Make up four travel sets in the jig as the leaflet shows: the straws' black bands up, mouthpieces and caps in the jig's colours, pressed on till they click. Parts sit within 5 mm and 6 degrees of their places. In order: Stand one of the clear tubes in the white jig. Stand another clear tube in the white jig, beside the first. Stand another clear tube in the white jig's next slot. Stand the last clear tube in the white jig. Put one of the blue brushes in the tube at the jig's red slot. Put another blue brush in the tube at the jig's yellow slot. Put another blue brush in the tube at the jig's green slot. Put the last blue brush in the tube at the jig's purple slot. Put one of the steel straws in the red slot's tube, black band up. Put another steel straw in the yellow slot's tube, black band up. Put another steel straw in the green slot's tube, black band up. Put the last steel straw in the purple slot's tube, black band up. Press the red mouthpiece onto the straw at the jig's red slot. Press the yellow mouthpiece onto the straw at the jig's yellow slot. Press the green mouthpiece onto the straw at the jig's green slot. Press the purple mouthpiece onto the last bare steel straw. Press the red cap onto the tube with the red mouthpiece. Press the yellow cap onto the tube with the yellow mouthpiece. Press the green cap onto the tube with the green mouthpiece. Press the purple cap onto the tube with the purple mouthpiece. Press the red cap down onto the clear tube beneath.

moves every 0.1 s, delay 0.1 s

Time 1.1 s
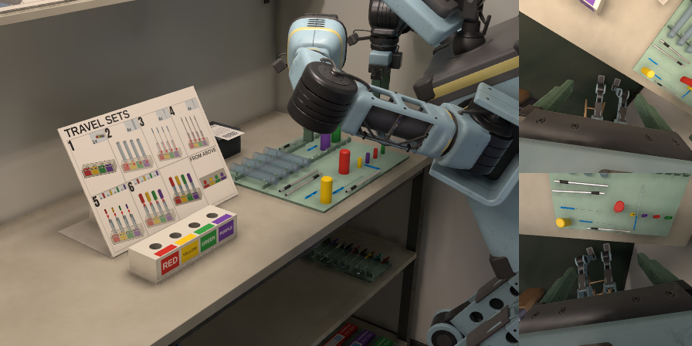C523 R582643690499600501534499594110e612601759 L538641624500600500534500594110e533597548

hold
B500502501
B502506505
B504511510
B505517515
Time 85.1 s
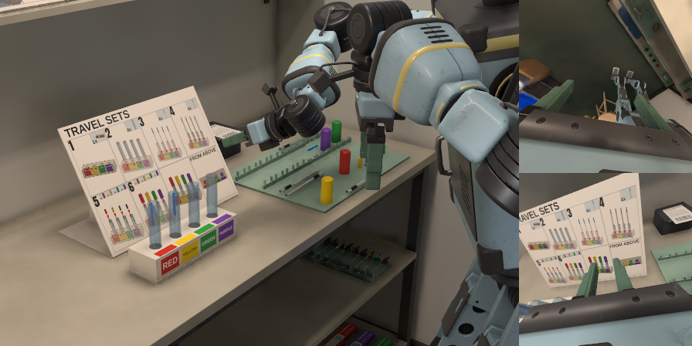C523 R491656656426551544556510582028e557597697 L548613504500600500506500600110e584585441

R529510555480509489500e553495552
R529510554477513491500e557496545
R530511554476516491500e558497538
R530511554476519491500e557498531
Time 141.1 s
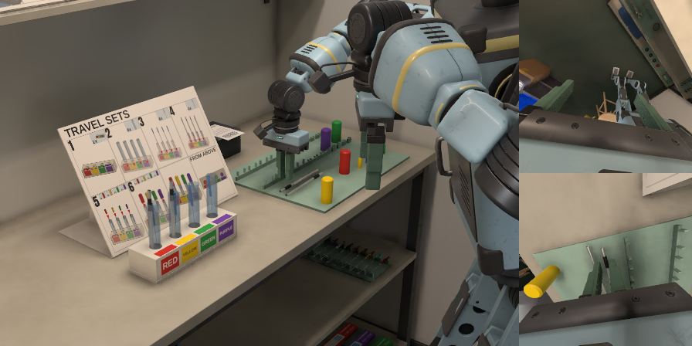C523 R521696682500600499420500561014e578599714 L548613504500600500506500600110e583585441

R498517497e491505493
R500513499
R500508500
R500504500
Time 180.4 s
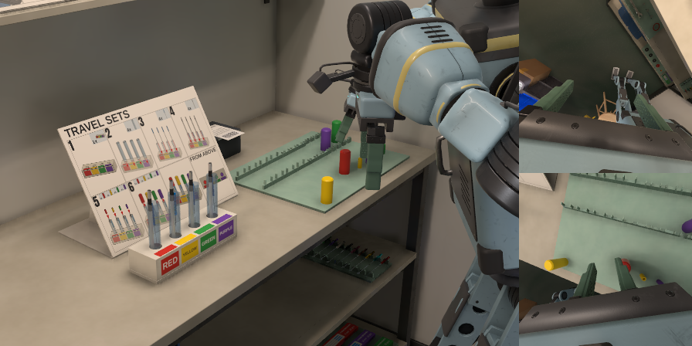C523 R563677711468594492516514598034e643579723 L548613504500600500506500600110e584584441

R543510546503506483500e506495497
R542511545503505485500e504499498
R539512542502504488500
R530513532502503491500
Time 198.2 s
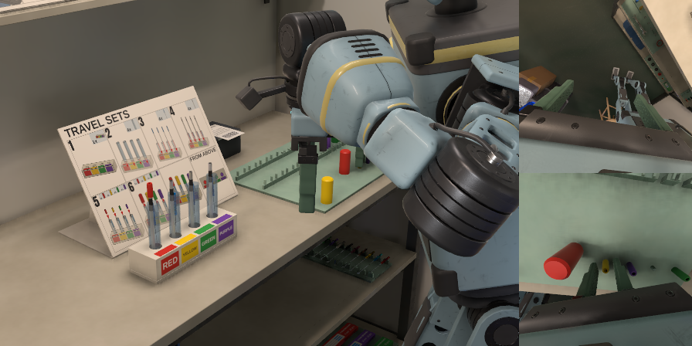C523 R575701721498600499529501596028e626589704 L524613485500600500506500600110e560584422

hold
R500499500500500499472
hold
hold
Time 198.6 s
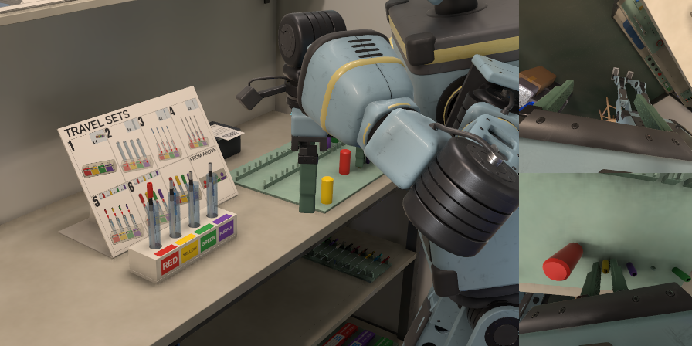C523 R575700721499600499530501596011e625589704 L524613485500600500506500600110e560584422

hold
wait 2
R500492500e508500497
R499483499
R497472496
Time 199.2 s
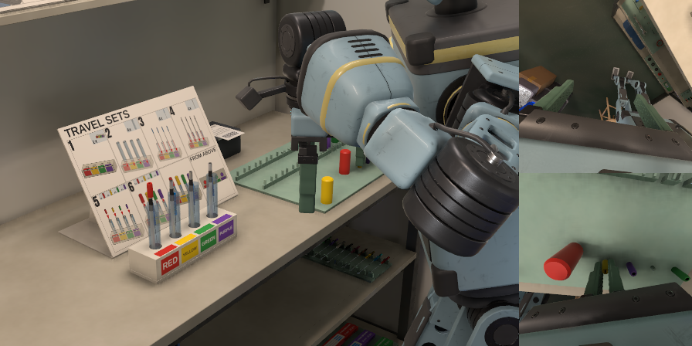C523 R575698721499600499530501595011e628588702 L523613486500600500506500600110e560584422

R493464491
R485460481
R477460471e507494495
R470466464e499499500
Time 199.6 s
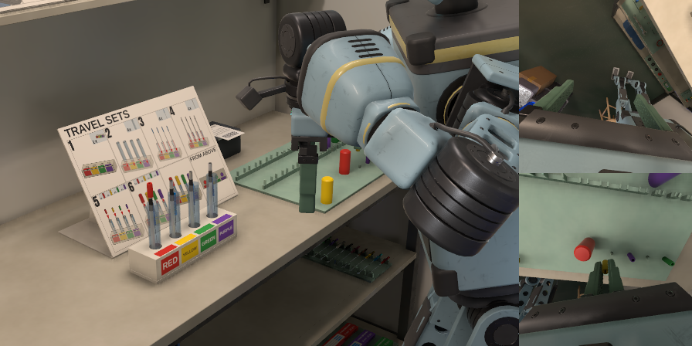C523 R571682715499600499530501596011e634584700 L524613485500600500506500600110e559584422

R466472460e489503506
R463477459e481505510
R463481458e473508512
R462484457e468511514
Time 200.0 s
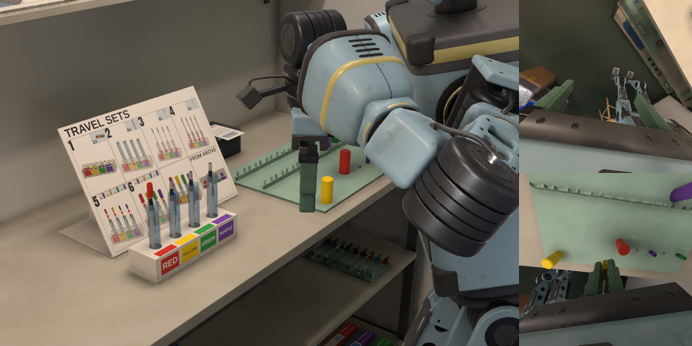C523 R556670697499600499529501596011e626586703 L524613485500600500506500600110e559585422

R461484457
R461486457
R462489457
R460489457
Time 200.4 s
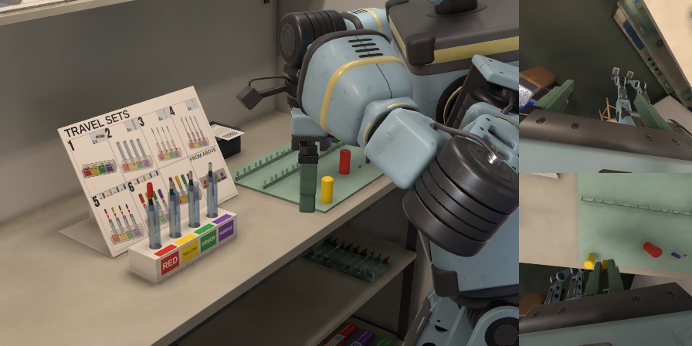C523 R539663678500600499529501596011e605592709 L524613485500600500506500600110e559584422

R460489457
R460490458
R459491457
R459492457e438508485
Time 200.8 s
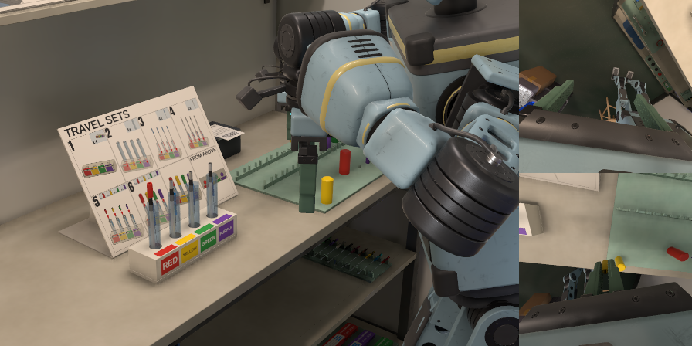C523 R521658659500600499529501596011e578599707 L524613485500600500506500600110e559584422

R459492458
R459491458
R460493458
R459493458
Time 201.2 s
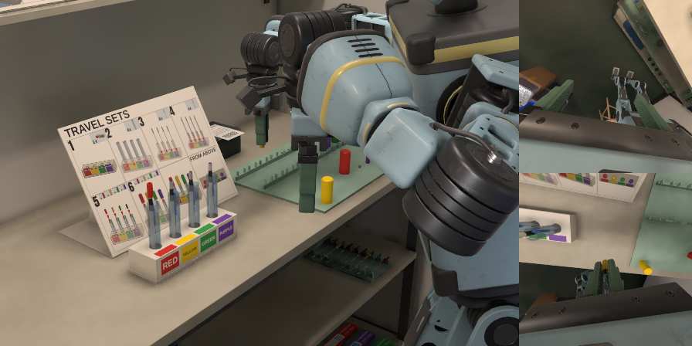C523 R503654640501600499529501596011e552601696 L524613485500600500506500600110e559584422

R458493458
R458493458e456497462
R459494458
R458494458
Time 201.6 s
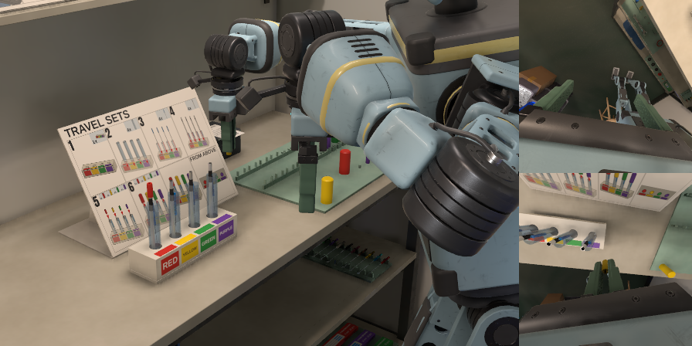C523 R485651622501600499529501596011e532601678 L524613485500600500506500600110e559584422

R458494460
R459495461
R462497464
R471499473
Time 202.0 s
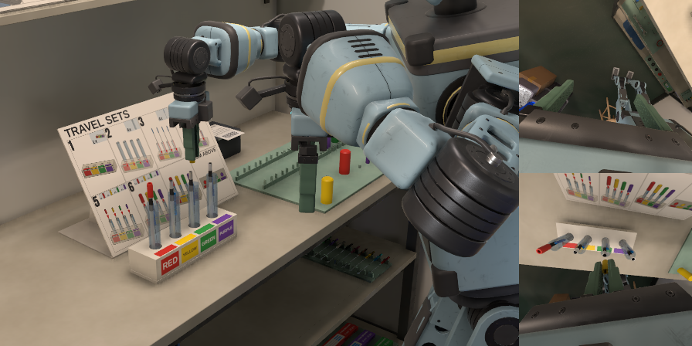C523 R467648603501600499529501596011e519600656 L524613485500600500506500600110e559584422

R481501483
R490501493
hold
hold
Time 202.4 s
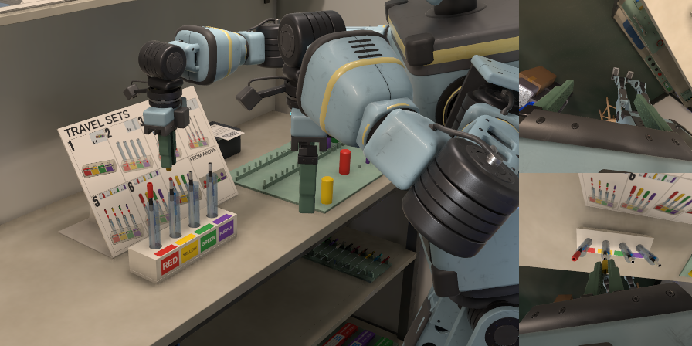C523 R459648597500600499529501596011e516600649 L524613485500600500506500600110e559584422

R500500500
hold
hold
hold
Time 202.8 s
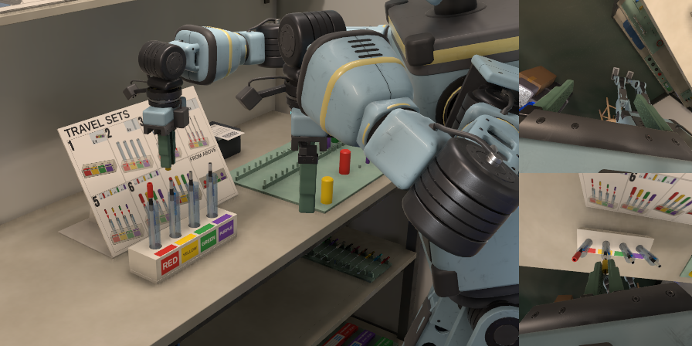C523 R459648597500600499529501596011e516600649 L524613485500600500506500600110e559584422

R502507499
R504514498500499501500e501504503
R503514498
R501510499
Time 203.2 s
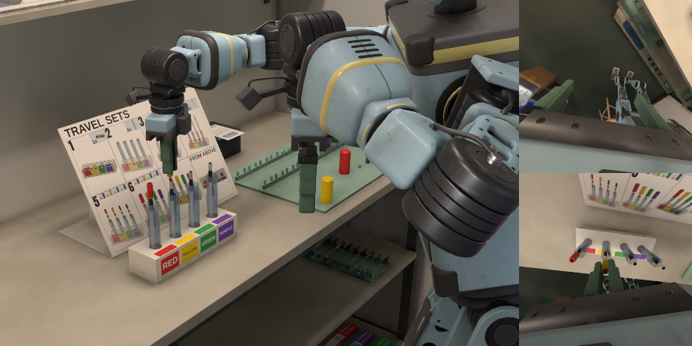C523 R460652596499600499528501596011e517601650 L524613485500600500506500600110e559584422

R501508500
R500506500
R500503500
R500502500
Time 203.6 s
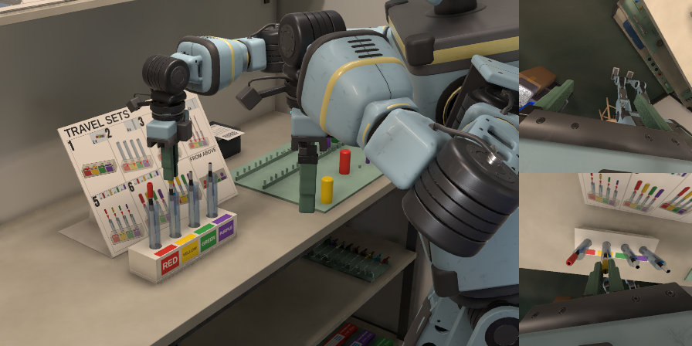C523 R460655596499600499528501596011e517602650 L524613485500600500506500600110e559584422

hold
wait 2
R500503500
R500506500
R500508500
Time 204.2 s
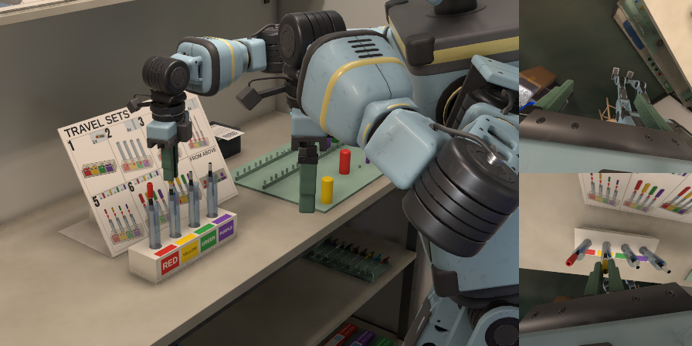C523 R460655596499600499528501596011e517603650 L524613485500600500506500600110e559584422

R500509500
R500510500
R500511501
R500508501
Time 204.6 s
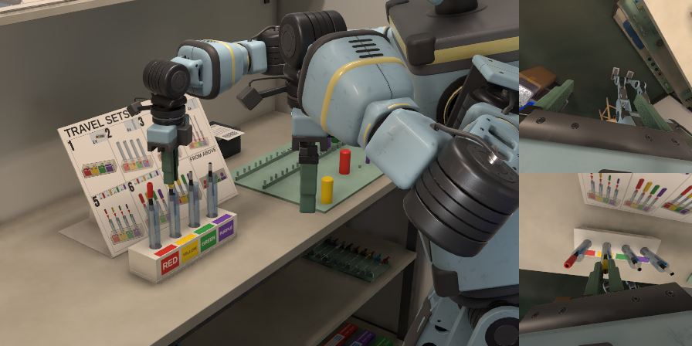C523 R460658596499600499528501596011e517604650 L524613485500600500506500600110e559584422

hold
R501504501
R501501501
R500499501
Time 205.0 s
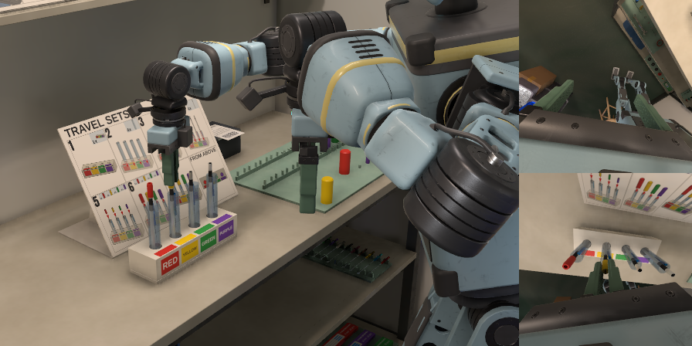C523 R461658596499600499528501596011e517604650 L524613485500600500506500600110e559585422

R500496500
hold
hold
hold
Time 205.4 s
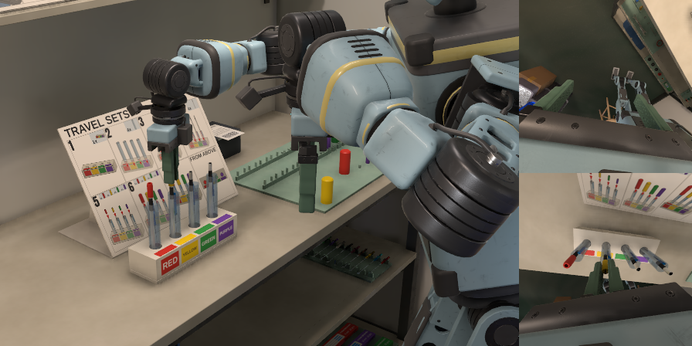C523 R461657596499600499528501596011e517604650 L524613485500600500506500600110e559584422

R500500500
hold
hold
R500502500
R500504500500500500523
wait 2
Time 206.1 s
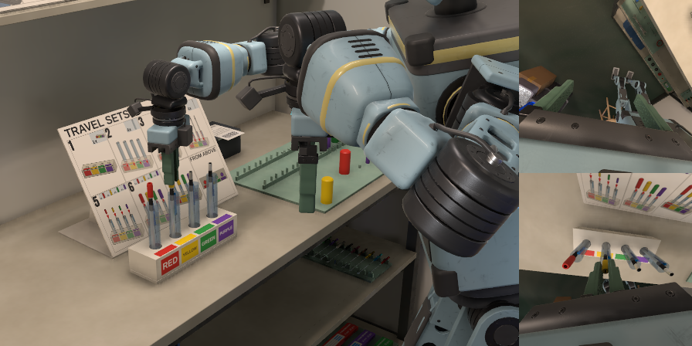C523 R461657596499600499528501596026e517604650 L524613485500600500506500600110e559584422

hold
hold
hold
hold
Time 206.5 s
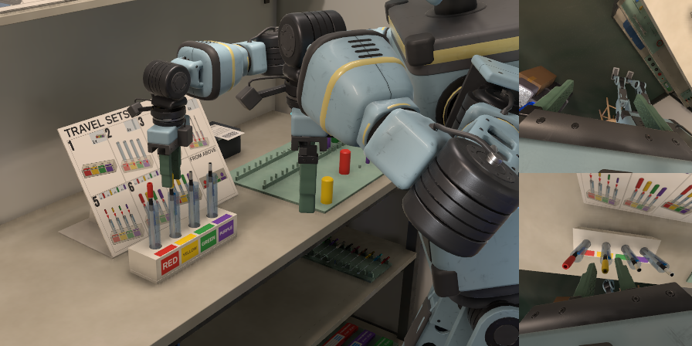C523 R461657596499600499528501596034e517604650 L524613485500600500506500600110e559584422

hold
R500491500
R501482501
R506476506
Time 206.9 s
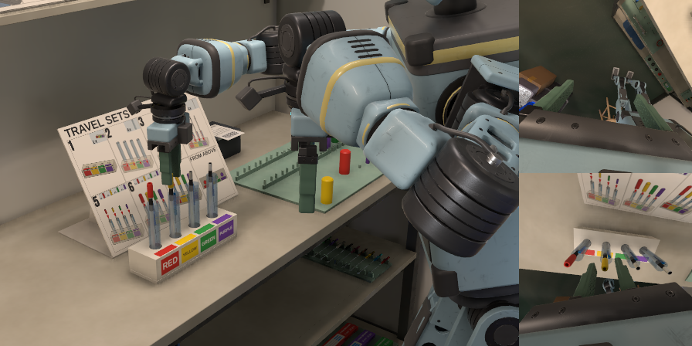C523 R461653596499600499528501596034e517602650 L524613485500600500506500600110e559584422

R514476514
R526481527e514490537
R537488538e523493549
R542493543e529497552
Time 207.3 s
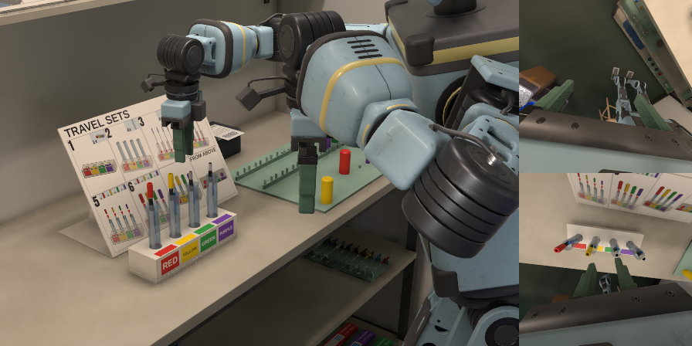C523 R472645607498600499528501596034e523598666 L524613485500600500506500600110e559584422

R543496544
R542499544
R542500544
R543502544
